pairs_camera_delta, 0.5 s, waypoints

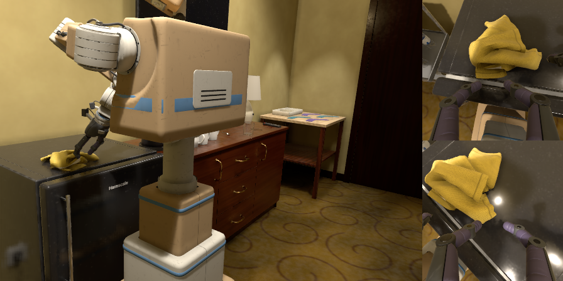R -442 4 1296, -42 90 14, -16 -22 96, 38, tips 0 -28 146, 0 27 147. L -442 44 1147, -54 74 39, 40 -18 90, 39, tips 0 28 146, 0 -28 147. Base. Camera 1232, 5 -97 -22

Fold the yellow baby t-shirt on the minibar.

R: position x=-22 y=+51 z=+8 rotation rx=+0.4 ry=-0.5 rz=-0.1 grip=-1 thumb thumb_x=+0 thumb_y=+0 thumb_z=+0 index index_x=+0 index_y=+0 index_z=+0 | L: position x=-29 y=+41 z=+18 rotation rx=-0.5 ry=-0.7 rz=+0.2 grip=+1 thumb thumb_x=+0 thumb_y=+0 thumb_z=+1 index index_x=+0 index_y=+0 index_z=+0
